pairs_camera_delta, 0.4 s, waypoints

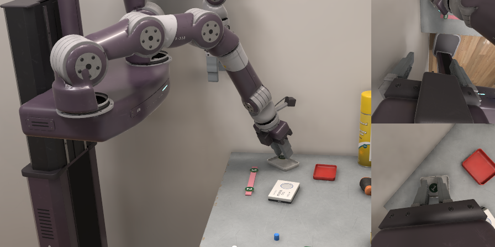R 286 82 1728, 43 67 61, 64 24 -73, 24. L 93 -147 1678, 6 93 37, -33 37 -87, 94. Camera 1578, -6 -93 -37

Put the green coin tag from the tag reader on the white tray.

R: position x=+1 y=+8 z=+3 grip=-5 | L: position x=+0 y=+0 z=+0 rotation rx=+0.0 ry=+0.0 rz=-0.1
